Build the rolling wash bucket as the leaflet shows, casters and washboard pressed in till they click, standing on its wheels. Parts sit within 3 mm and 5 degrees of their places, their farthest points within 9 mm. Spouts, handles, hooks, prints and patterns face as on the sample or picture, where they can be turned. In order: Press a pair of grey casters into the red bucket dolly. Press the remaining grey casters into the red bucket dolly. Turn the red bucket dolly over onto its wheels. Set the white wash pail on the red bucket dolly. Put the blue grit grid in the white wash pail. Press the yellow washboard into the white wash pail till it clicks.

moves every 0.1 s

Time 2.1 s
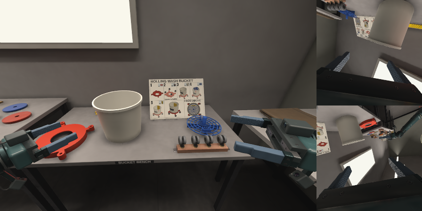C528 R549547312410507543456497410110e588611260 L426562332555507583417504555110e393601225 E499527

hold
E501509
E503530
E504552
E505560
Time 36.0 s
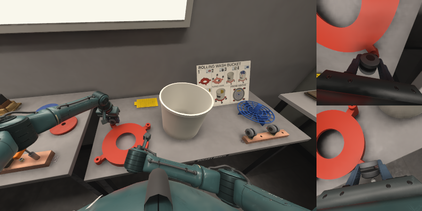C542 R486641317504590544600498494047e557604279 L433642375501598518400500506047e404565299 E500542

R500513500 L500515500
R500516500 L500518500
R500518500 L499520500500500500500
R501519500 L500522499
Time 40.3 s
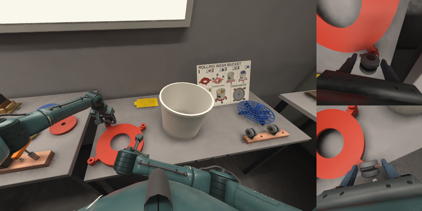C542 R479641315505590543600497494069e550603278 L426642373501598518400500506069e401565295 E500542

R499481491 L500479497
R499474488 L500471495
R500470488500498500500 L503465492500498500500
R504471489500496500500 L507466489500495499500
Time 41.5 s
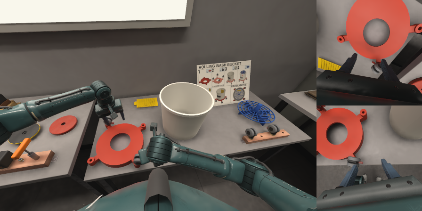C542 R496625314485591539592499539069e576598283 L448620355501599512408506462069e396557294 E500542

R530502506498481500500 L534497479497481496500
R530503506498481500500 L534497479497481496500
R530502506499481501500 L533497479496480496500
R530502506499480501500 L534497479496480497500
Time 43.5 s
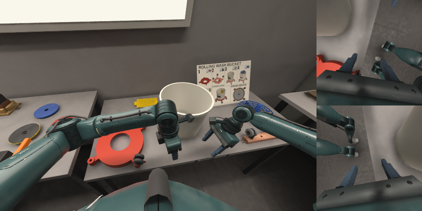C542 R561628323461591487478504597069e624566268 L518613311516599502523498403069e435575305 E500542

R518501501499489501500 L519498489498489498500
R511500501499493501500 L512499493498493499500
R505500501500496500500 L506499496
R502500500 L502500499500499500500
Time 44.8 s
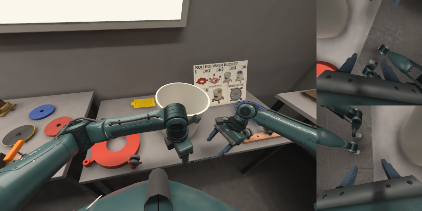C542 R567628323463591482466505594069e624566268 L524613308518598502534496406069e441577304 E500542

B507476493
B507473492
B508470491
B508468491
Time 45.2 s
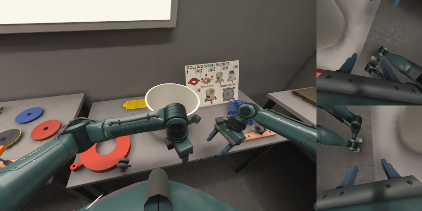C542 R567628323463591482466505594069e624566268 L524613308518598502534496406069e441577304 E500542

B509466490
B509464489
B510462488
B510460488
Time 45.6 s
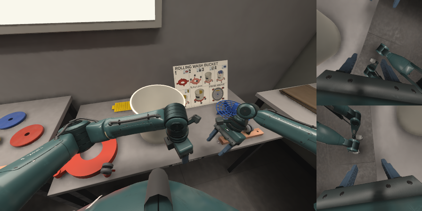C542 R567628323462591482466505594069e624566268 L524613308518598502534496406069e441577304 E500542

B511459488
B511459488
B511460488
B510460488
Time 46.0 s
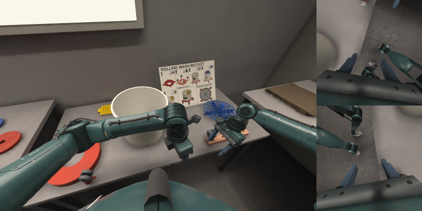C542 R567628323462591482466505594069e624566268 L524613308518598502534496406069e441577304 E500542

B510460489
B510461489
B510463489
B510464489
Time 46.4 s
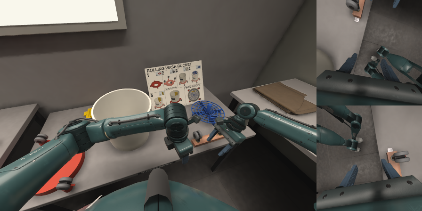C542 R567628323462591482466505594069e624566268 L524613308518598502534496406069e441577304 E500542

B509466490
B508469491
B507472492
B507475492
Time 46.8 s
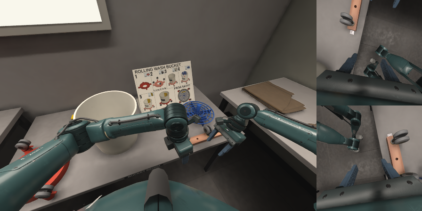C542 R567628323462591482466505594069e624566268 L524613308518598502534496406069e441577304 E500542

B506477493
B505481494
B504485496
B503489497
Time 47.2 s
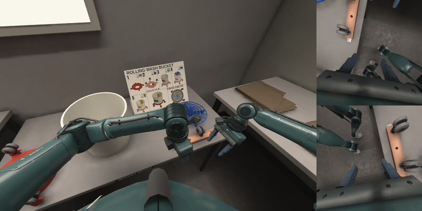C542 R567628323462591482466505594069e624566268 L524613308518598502534496406069e441577304 E500542

B502492498
hold
hold
hold
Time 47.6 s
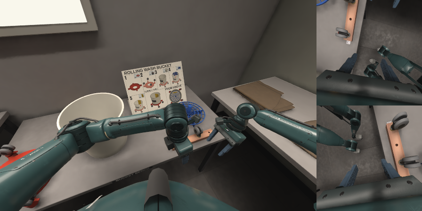C542 R567628323462591482466505594069e624566268 L524613308518598502534496406069e441577304 E500542

R500500505 L499502505
R500500511 L500504511
R500500520 L499508520
R499500528 L498511527
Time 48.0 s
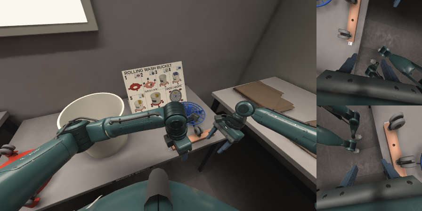C542 R567628328462591482466505594069e622567271 L524614312518598502534496406069e440577304 E500542

R499500535 L497515534
R499500540 L497517539
R500500543 L497518542500499500500
R500500543 L498517541
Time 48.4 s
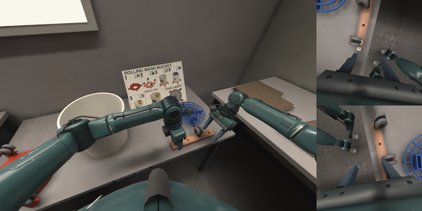C542 R566628343462591481466505594069e613570283 L523621328518598501534495406069e441576305 E500542

R499500539 L498515537
R499501532501499500500 L498512531
R500501524 L499509523
R500500515 L500506515
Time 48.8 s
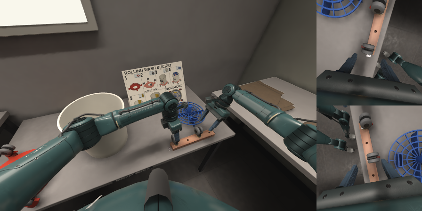C542 R566628357462591481465505594069e602569294 L522627341518598501535495406069e445575305 E500542

R500500508 L500503507
hold
hold
hold
hold
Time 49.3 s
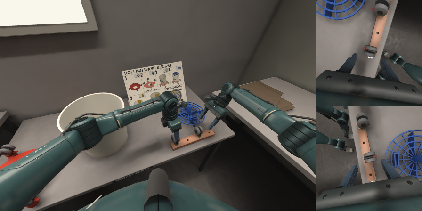C542 R566628359463591482465504594069e600568295 L522627343518598502535496406069e446574306 E500542

hold
R501500500
hold
R501500500
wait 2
R498505499 L502504500500500499500
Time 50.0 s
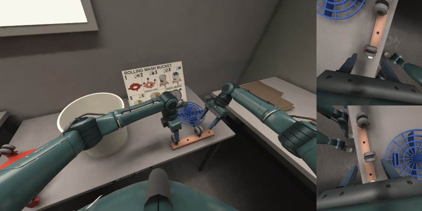C542 R566628359463591482465504594069e600568295 L522627343518598502535496406069e446574306 E500542

R495510499499501500500 L505510501499500499500
R491517498 L508518501499501500500
R489521498 L509522500499501500500
R489524497 L508524500
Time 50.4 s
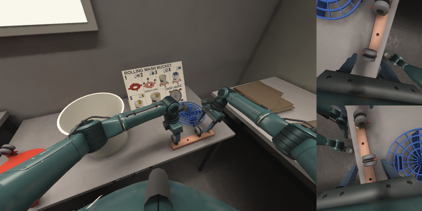C542 R563636358462591481466505594069e597571295 L525635343518598500534494406069e450576304 E500542

R490522496 L506524500
R491520496 L504522500
R493519496e495505500 L504520500
R494514497 L503515500
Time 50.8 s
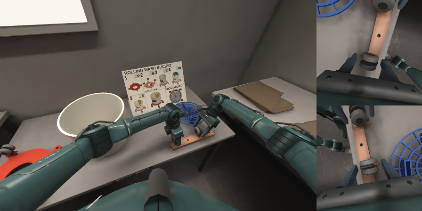C542 R559644356463591481466506594069e595575295 L527644343518598500534494406069e454579302 E500542

R496509498 L502510500
R498504499 L501505500
R499502500 L500502500
hold
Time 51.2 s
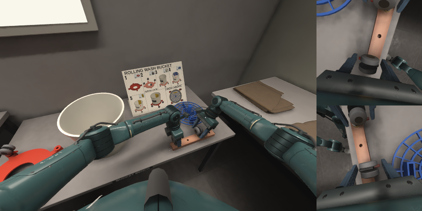C542 R558646356462591481466505594069e594575295 L527646343519598500534494406069e455580301 E500542

R500500500500500500460 L500500500500500500460
R501500500500500500460 L500500500500500500460
R501500500500500500460 L500500500500500500460
R500500500500500500460 L500500500500500500460
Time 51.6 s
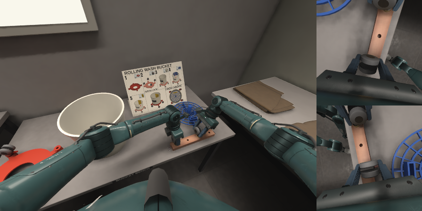C542 R559646356462591481466505594048e594575295 L527646343519598500534494406048e455580301 E500542

R500500500500501500460 L500500500500500500460
R500500500500500500490 L500500500500500500490
R500500500500500500490 L500500500500500500490
R500500500500500500490 L500500500500500500490
hold
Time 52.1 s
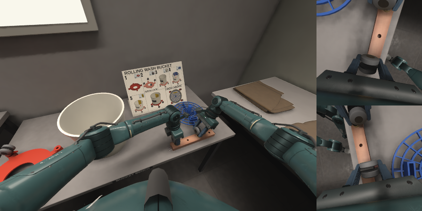C542 R559646356462591481466505594047e594576295 L527646343519598500534494406047e455580301 E500542

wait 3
R500497500 L500497500
R500493500 L500493500
R500486500 L500486500
R499481500500501500500 L500482500500501500500
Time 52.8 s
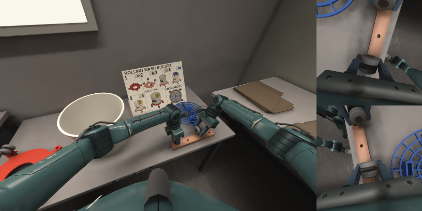C542 R559643356462591481466505594047e595575295 L527643343518598501534494406047e454579302 E500542

R499477501500503500500 L500477500500504500500
R500475501500506500500 L498474500500507500500e493487509
R498474503500511499500 L495473498500511500500
R496475505500515499500 L491475496500514500500
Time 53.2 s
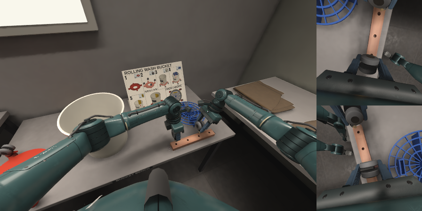C542 R558633357462591485475505597047e600572293 L526633343518598499525494403047e451575305 E500542

R492477508500517499500 L487478493500517500500
R489479509500518500500 L482481491500518500500
R487480510500519500500 L479483489500519499500
R486480510501520500500e505493500 L478483489500520499500
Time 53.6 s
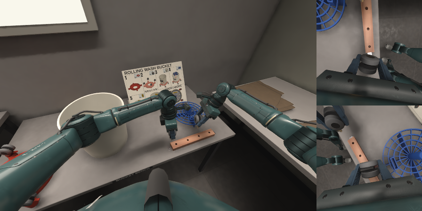C542 R554624360460591496500505600047e603570292 L519625339518598495500495400047e443572307 E500542

R486480510501520499500 L478483489500520499500
R486480510500519499500 L478483489500519500500
R487480511500519499500 L478485488500519500500
R487480510500519499500 L477485488500520500500
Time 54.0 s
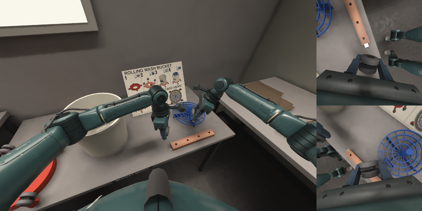C542 R548616365461592508528504596047e604567293 L510618335517598491472496404047e433570307 E500542

R487480510500520499500 L476487488500520499500
R486480510501520500500 L475489487500519499500
R485480510501520500500 L474493486500519500500
R486480509501519500500 L474495486501519500500
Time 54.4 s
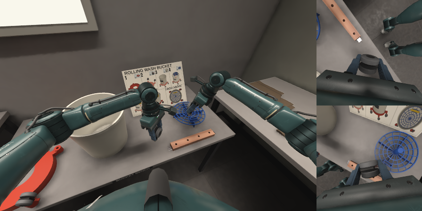C542 R543608369465592519554503584047e602565295 L500613329515598487446496416047e424568305 E500542

R487480509500519500500 L473496486501519500500
R487481509500520500500 L473496486500519500500
R486480509500520499500 L473497486500520500500
R486481508500520499500 L472497486500520500500
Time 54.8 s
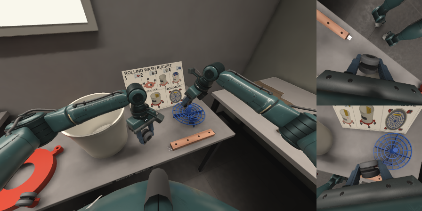C542 R537599373473592528575502566047e598563299 L489612323511598484425498434047e414567302 E500542

R486480508500519499500 L472496485500519500500
R486480508500519500500 L472496485500519499500
R486480509501520500500 L472496485500519499500
R486480508501520500500 L472497485500519500500
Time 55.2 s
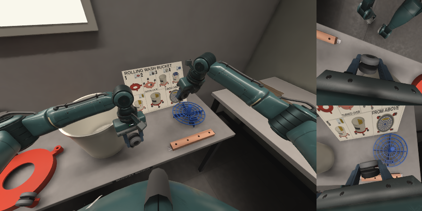C542 R532592376480592534589502546047e592560304 L478611318508598482411499454047e404565298 E500542

R486480507501519499500 L472496485501519500500
R486480508501519499500e479484513 L472496485500520500500
R485481508500520499500 L471496485500520500500e477488486
R485480508500520500500 L471496486500519500500e477489484
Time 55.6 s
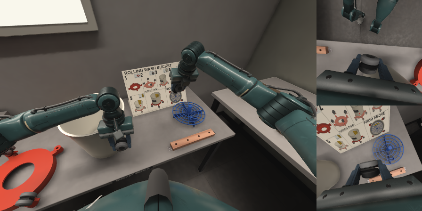C542 R525582379493592540599500515047e583553309 L465609311502598481401499484047e395561292 E500542

R485480507500519500500 L471496486501519499500e477490481
R486480507501519499500 L471496486500519499500
R487482506501517499500 L474497487500517500500
R489485505502515500500 L478497489500515500500
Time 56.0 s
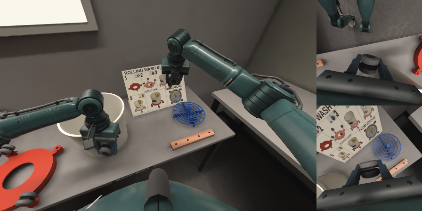C542 R520574382505591540599500489047e571547313 L453607305499598482401500510047e386558284 E500542

R492489504502511500500 L484498492500511500500
R495492503501507500500 L489498495500507500500
R497496502
L499500499
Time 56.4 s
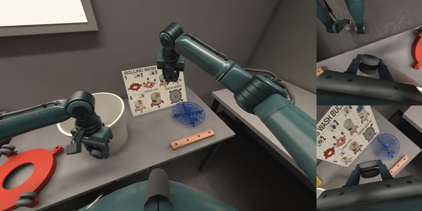C542 R517571383509591541597500477047e566545314 L448607303497598483402501522047e382556280 E500542

L500500500
hold
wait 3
B499503501
B498506503
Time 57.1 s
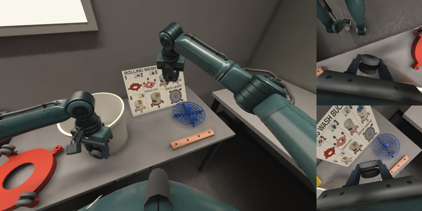C542 R517571383509591541597500478047e566545314 L448607303497598483402500522047e382556280 E500542

B497510506
B496514508
B495518509
B494521510
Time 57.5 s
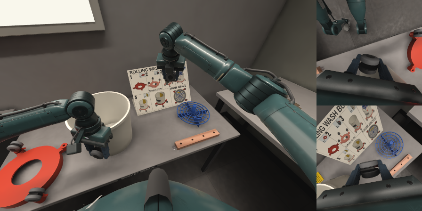C542 R517571383509591541597500478047e566545314 L448607303497598483402500522047e382556280 E500542

B493523512
R500500500 B492526514
B491529515
B490531516
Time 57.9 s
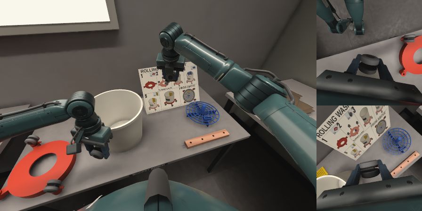C542 R517571383509591541597500478047e566545314 L448607303497598483402500522047e382556280 E500542

B489533518
B489535519
B488537520
B488539520
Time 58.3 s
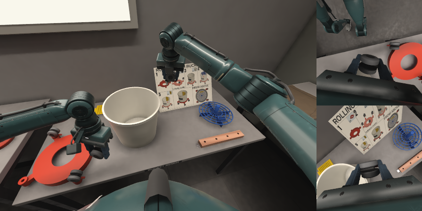C542 R517571383509591541597500478047e566545314 L448607303497598483402500522047e382556280 E500542

B488540521
B488541521
B487541521
B487541521
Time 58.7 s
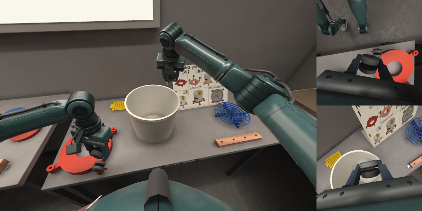C542 R517571383509591541597500478047e566545314 L448607303497598483402501522047e382556280 E500542

B487540521
B487540521
B487539521
B488538521
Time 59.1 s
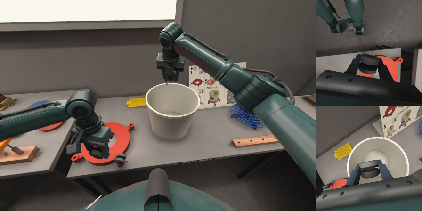C542 R517571383509591541597500478047e566545314 L448607303497598483402501522047e382556280 E500542

B489537520
B489535518
B489533517
B490531516
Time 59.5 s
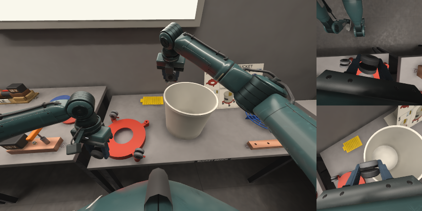C542 R517571383509591541597500478047e564545313 L448607303497598483402501522047e380556279 E500542

B491529515
B493526513
B493522512
B494519510
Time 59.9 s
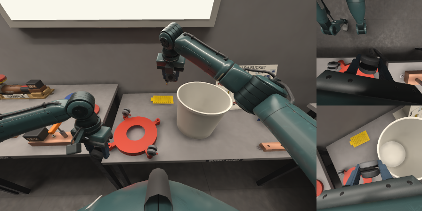C542 R517571383509591541597500478047e566545314 L448607303497598483402501522047e382556280 E500542

B495516509
B496513507
B497510505
B498506503
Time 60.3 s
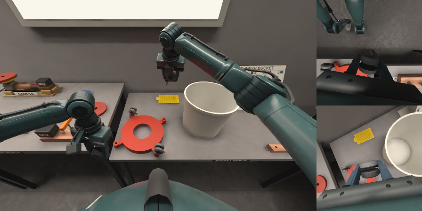C542 R517571383509591541597500478047e566545314 L448607303497598483402501522047e382556280 E500542

hold
hold
hold
R500506500 L500502504
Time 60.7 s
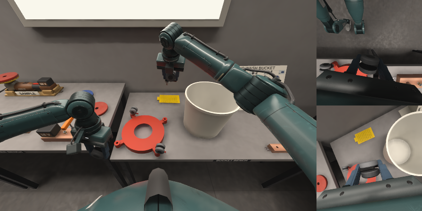C542 R517571383509591541597500478047e566545314 L448607303497598483402500522047e382556280 E500542

R500515500 L500504510
R500528499 L501508519
R501539499 L501511527
R501550499 L501515534
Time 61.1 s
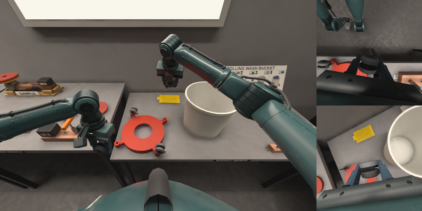C542 R517581383509591541597500478047e567551313 L449610310497598482402501522047e385558283 E500542

R500557499 L501517538
R500560499e503527493 L501518540
R501559499 L501517540
R501553500 L501515536
